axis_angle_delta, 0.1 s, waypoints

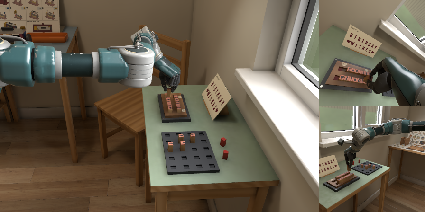R 654 -195 113, -1 1 -100, 52 -85 -1, 3, tips 15 34 124, 16 60 125, 7 44 63, -10 41 57, -22 41 52. Base. Camera -125 -894 687, 61 59 -53, 71 -71 3

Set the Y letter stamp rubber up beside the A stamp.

position: 5.5 2.8 -0.2; rotation: -0.01 -0.03 1.00 13.5; gripper: 0.1; thumb: 0.1 1.0 -0.3; index: 0.1 -0.9 -0.3; middle: 0.0 0.1 -0.1; ring: -0.1 0.1 -0.1; little: 0.0 0.0 0.0
base: 0.0 0.0 0.0
